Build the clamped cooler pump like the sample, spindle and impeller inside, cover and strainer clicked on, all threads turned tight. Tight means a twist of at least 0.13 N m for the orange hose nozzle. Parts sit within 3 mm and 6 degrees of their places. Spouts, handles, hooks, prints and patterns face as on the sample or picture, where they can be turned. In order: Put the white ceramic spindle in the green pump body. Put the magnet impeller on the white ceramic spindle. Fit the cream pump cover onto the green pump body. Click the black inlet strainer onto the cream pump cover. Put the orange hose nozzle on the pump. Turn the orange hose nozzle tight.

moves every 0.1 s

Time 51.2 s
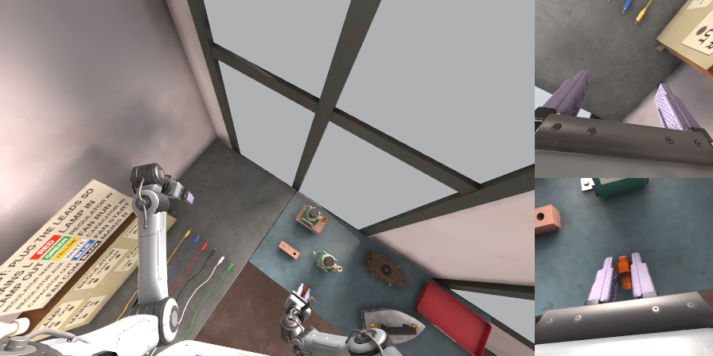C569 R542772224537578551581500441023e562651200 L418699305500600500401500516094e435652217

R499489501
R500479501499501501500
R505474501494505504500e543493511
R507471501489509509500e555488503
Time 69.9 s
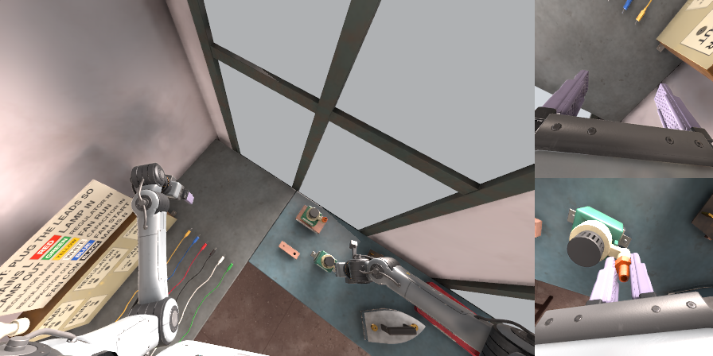C569 R577749244500600500600500493021e617626206 L418699305500600500401500516094e435652217

R500500500500549500500
R500500500500549500500
R499500500500550500500
R499500500500550500500
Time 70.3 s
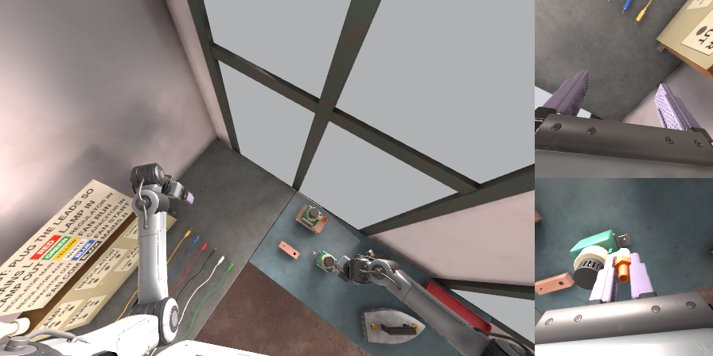C569 R577749244500600500567500425021e615629199 L418699305500600500401500516094e435652217

R499500501500550500500
R499500501500550500500
R499500501500550500500
R499500501500550500500
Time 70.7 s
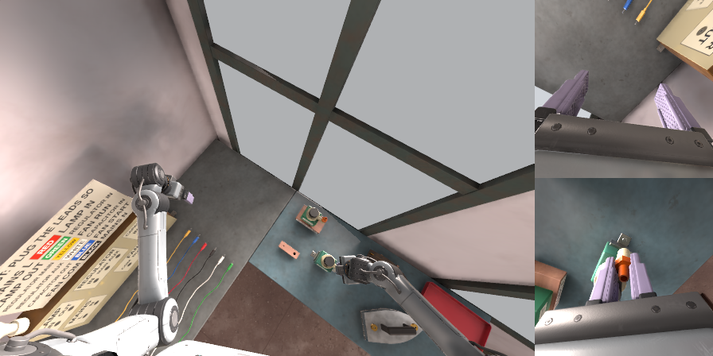C569 R577750244500600500495500400021e610633192 L418699305500600500401500516094e435652217

R499500501500550500500e482511479
R499500501500550500500
R499500501500550500500
R499500502500550500500
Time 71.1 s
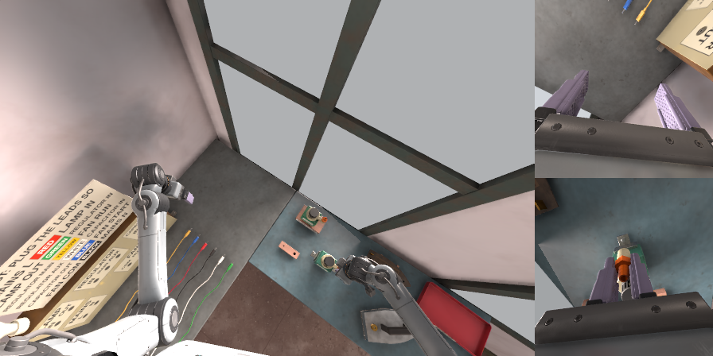C569 R577750244500600500426500432021e602638183 L418699305500600500401500516094e435652217

R499500502500549500500
R500500502501549500500
R500500502501550500500
R500500502500550500500
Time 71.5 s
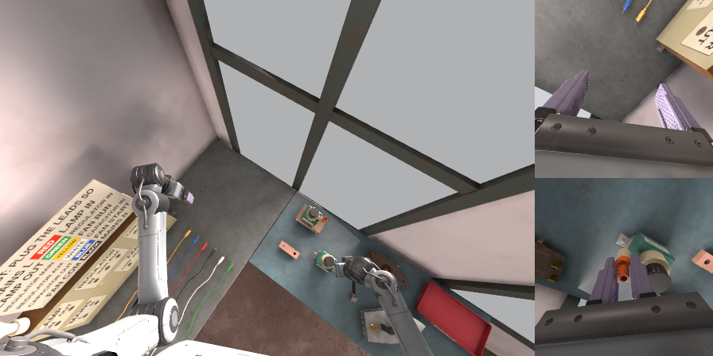C569 R577750244500600500400500503021e589643174 L418699305500600500401500516094e435652217

R500500502501550500500
R500500502501550500500
R500500502500549500500
R501500502500549500500
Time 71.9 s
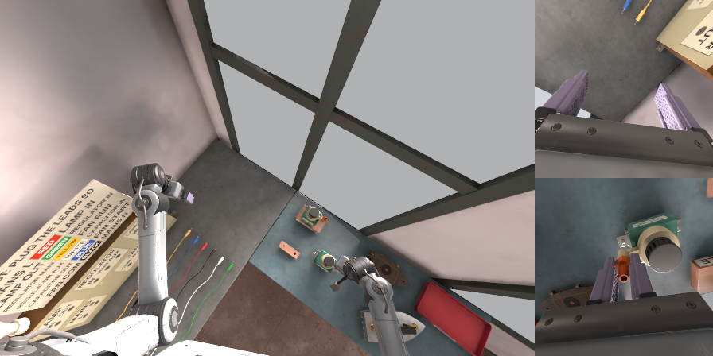C569 R577750244500600499431500572021e572646170 L418699305500600500401500516094e435652217

R501500502501550500500
R501500501500549499500
R501500501500540500500
R501500501500530500510
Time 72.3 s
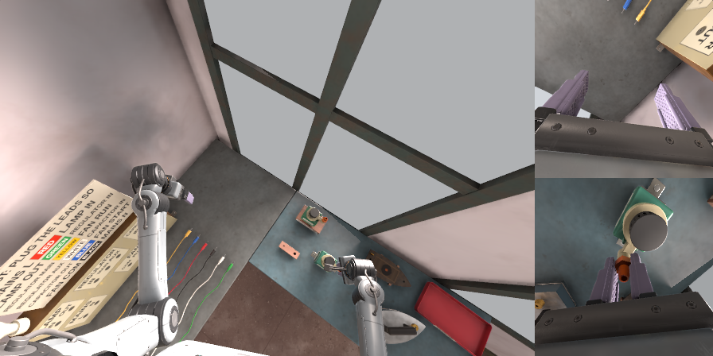C569 R577750244499600500495500600021e556648170 L418699305500600500401500516094e435652217

R501500501500517499500e493501502
hold
hold
hold
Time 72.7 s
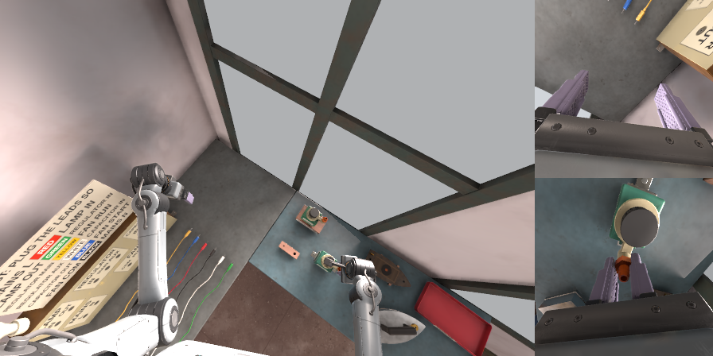C569 R577750244500600500511500599028e554648171 L418699305500600500401500516094e435652217

hold
hold
hold
hold
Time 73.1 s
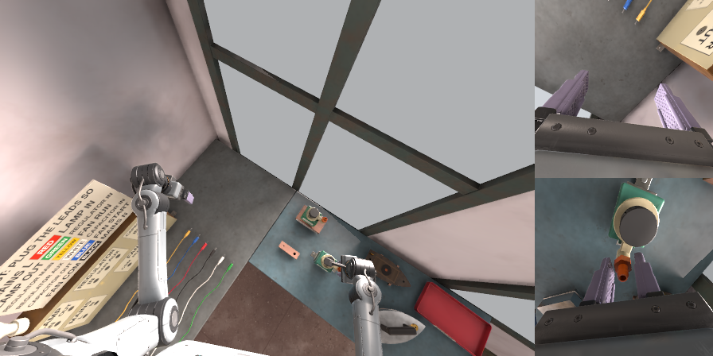C569 R577750245500600500510500599031e555648171 L418699305500600500401500516094e435652217

R500500500500486500500
R500500500500471500500
R501500500500461500500
R500500500500454501500
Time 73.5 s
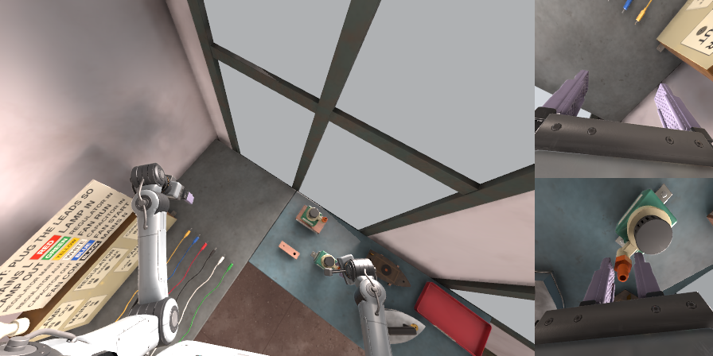C569 R577750245500600500463500593031e562647169 L418699305500600500401500516094e435652217

R500500500500451501500e538496501
R500500500500450500500
R500500500500450500500
R499500500500451501500
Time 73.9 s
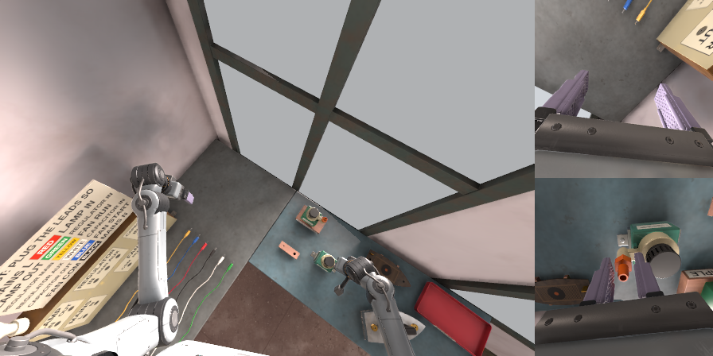C569 R577750244500600500408500540031e579645171 L418699305500600500401500516094e435652217

R500500500500451501500
R500500500500451500500
R500500500500451500500
R500500500499451500500
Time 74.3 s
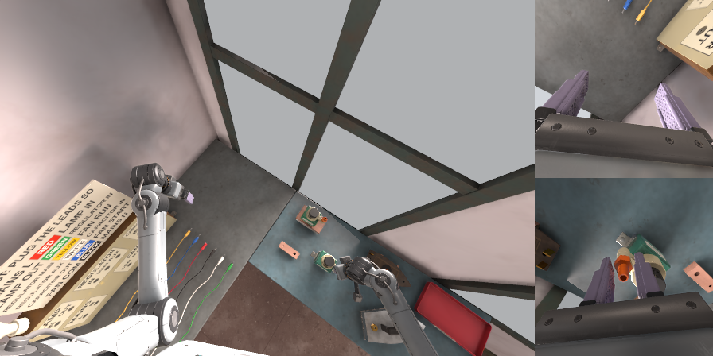C569 R577750244500600500406500465031e595641177 L418699305500600500401500516094e435652217

R500500501499450500500
R500500501500450500500
R500500500500451501500
R500500499500451501500
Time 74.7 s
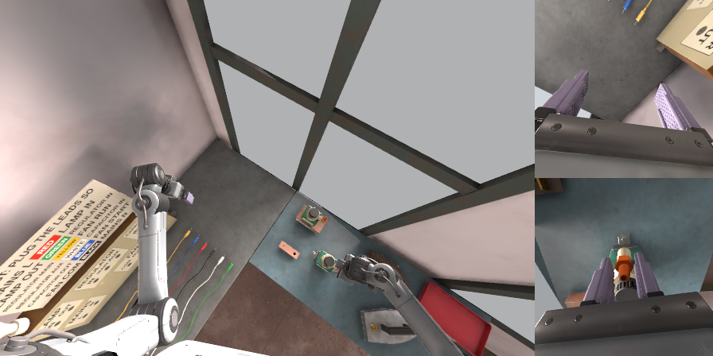C569 R577750244500600500458500409031e606636186 L418699305500600500401500516094e435652217

R500500500500451500500
R499499500500451500500
R499499501500450500500
R501500500500450500500
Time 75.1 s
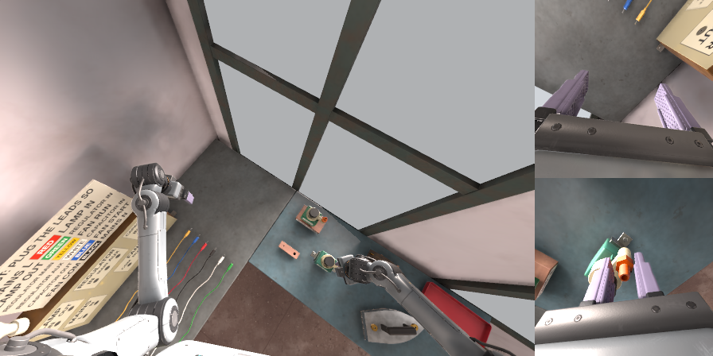C569 R577750244500600500533500406031e612632195 L418699305500600500401500516094e435652217

R500500500500451500500
R500500500500451500500
R499500500500450500500
R500500500500450500500
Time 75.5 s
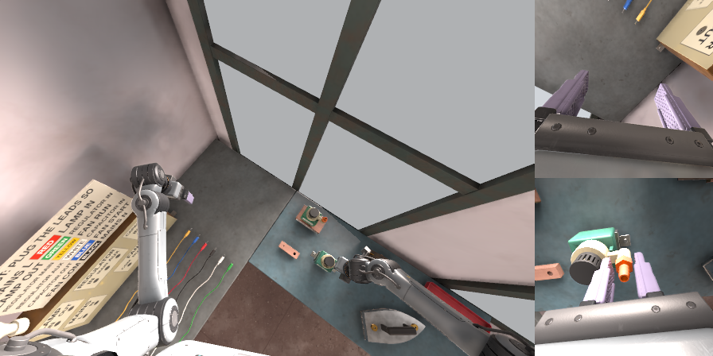C569 R577750244500600500590500456031e616628202 L418699305500600500401500516094e435652217

R500500500500450500500
R500500500500450500500
R500500500499450500500
R500500500500450500500
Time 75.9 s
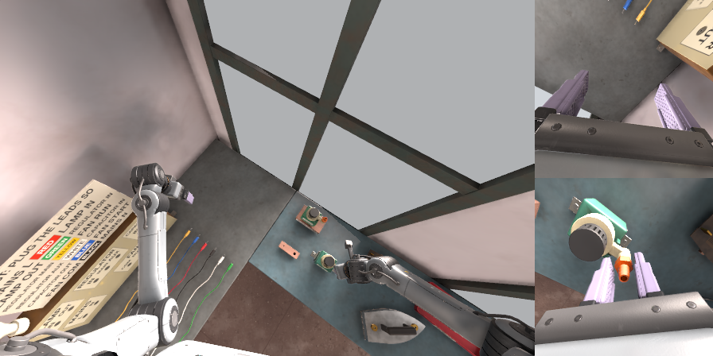C569 R577750244500600500595500531031e618625210 L418699305500600500401500516094e435652217

R500500501500450500500
R500500500500451500500
R499500500500451500500
R500500500500452500500
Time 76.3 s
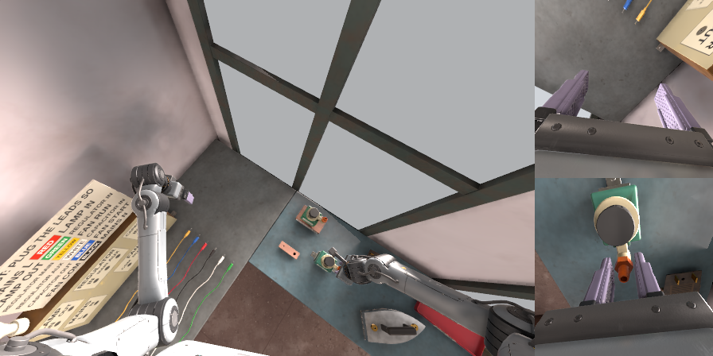C569 R577750244500600500547500588031e619622217 L418699305500600500401500516094e435652217

R500500500500459500500
R500500500499469500500
R499500500499483500500
R499499501500495500500
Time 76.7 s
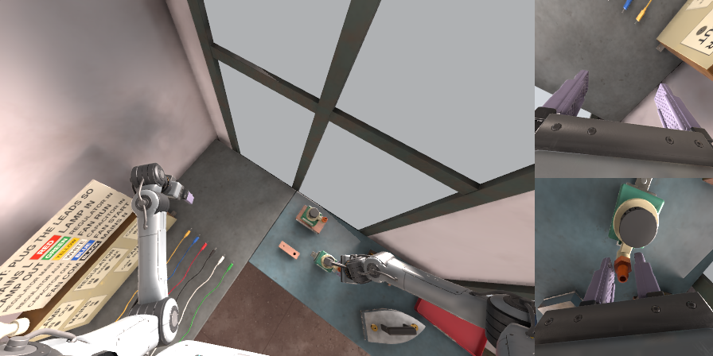C569 R577750245500600500510500599031e618620221 L418699305500600500401500516094e435652217

R500500499
R501500500500500500486
R500500500
hold
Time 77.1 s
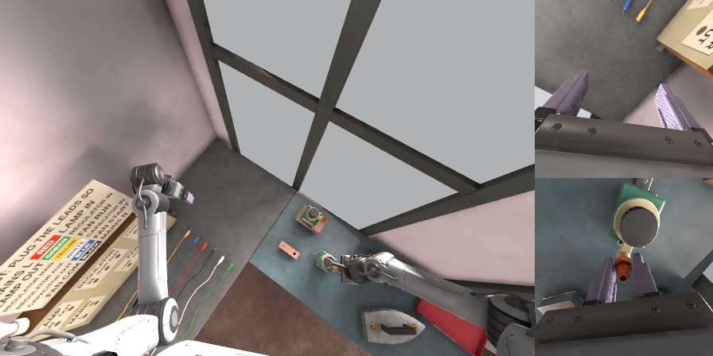C569 R577750244500600500510500600021e619620221 L418699305500600500401500516094e435652217

hold
hold
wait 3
R500500501500515500500
R500500501500530500500
